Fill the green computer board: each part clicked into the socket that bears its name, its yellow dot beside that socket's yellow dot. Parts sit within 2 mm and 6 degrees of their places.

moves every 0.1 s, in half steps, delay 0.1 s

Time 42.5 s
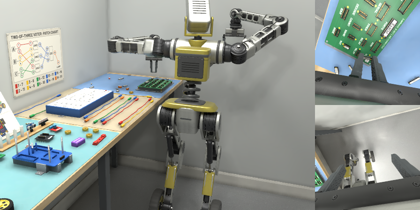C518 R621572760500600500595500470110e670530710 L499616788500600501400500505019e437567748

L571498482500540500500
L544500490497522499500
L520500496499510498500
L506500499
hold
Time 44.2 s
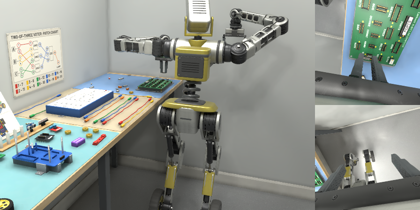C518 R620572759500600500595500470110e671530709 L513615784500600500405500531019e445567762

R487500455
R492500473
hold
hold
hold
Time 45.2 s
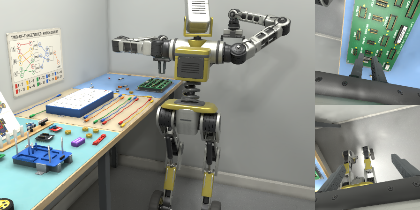C518 R614572746500600500596500473110e670530702 L508615777500600500404500528019e441567752

B467499522
B484500511
hold
L502502505498500501500
hold
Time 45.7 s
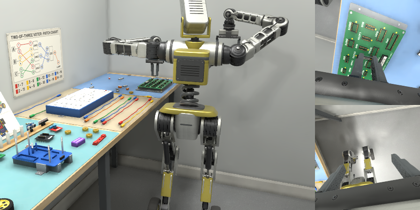C518 R606572735500600500598500479110e665530696 L499615759500600501402500522019e433567730

hold
hold
hold
L507500512500502500500
L516502526500504500500
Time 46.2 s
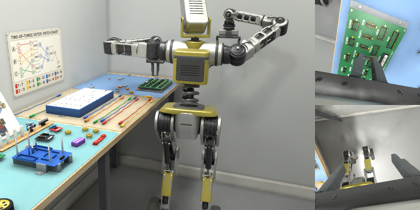C518 R606572736500600500598500479110e665530697 L499615761500600500402500522019e433567732

L526508545500508500500
L533514555500510500500
L529524551500510500500
L521534539500508500500
L511534521502506499500
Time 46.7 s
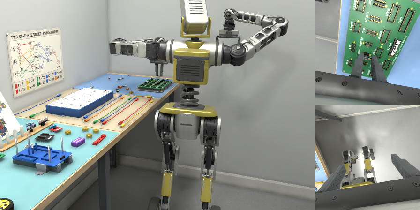C518 R606572736500600500598500479110e665530697 L506619772500600499404500530019e440569741

L505526507
L500514500
L500504500500500500500
hold
L500500500
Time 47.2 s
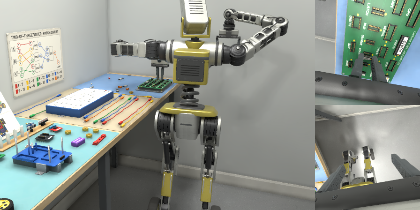C518 R606572736500600500598500479110e665530697 L507624774500600500405500531019e442571743

hold
L500508500
L500516500
L500518500
L500514500
L500510500
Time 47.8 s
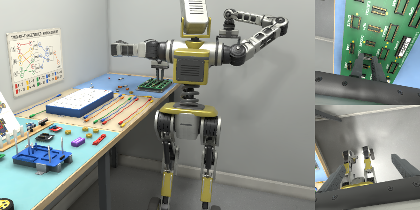C518 R606572736500600500598500479110e665530697 L507627774500600500405500531019e442572743

L500508500
L500506500
L500506500
L500506500
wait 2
L500514500
L500522500
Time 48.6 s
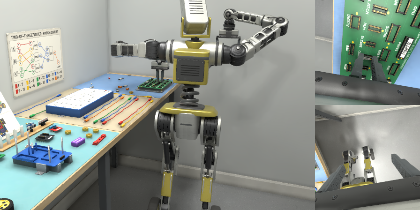C518 R606572736500600500598500479110e665530697 L507628774500600500405500531019e442573743

L500528500
L500534500
hold
L499532498
L499520498
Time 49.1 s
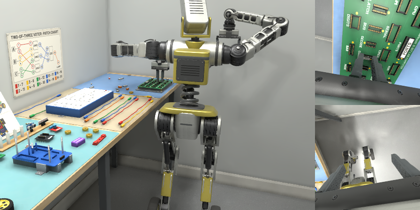C518 R606572735500600500598500479110e665530697 L507628774500600501405500531019e442573743

L499508498
L500502500
L500498500
L500496500
hold
hold
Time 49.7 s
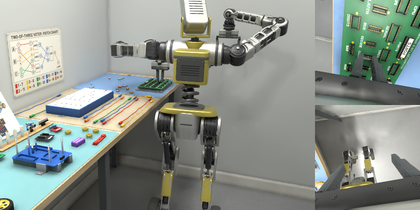C518 R606572736500600500598500479110e665530697 L507628774500600500405500531019e442573743

L500500500
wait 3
L500500500500500500510
L500500500500500500507
hold
hold
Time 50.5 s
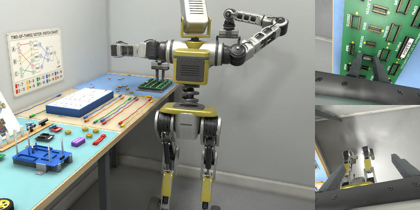C518 R606572736500600500598500479110e665530697 L507628774500600500405500531026e442573743

L500494500
L500480500
L500466509500494500500
L501462532504478498500
L502468565508458499500
L502482595511436500500
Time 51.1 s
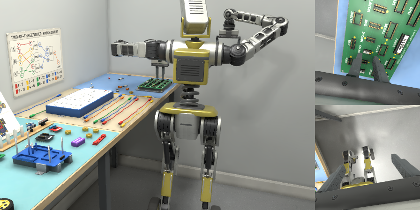C518 R606572736500600500598500479110e665530697 L507622777501600501403500525026e443571744

L501494613513424501500
L501504617514420503500
L500514609515424504500
L499532588513434505500
L498542560511450504500
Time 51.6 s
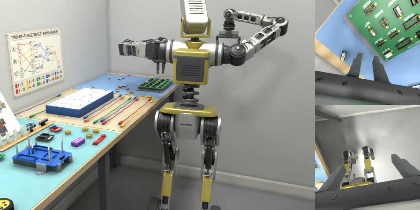C518 R606572736500600500598500479110e665530697 L508621805495599511408500460026e454572754

L499542529506472504500
L500530509
hold
L500504500
hold
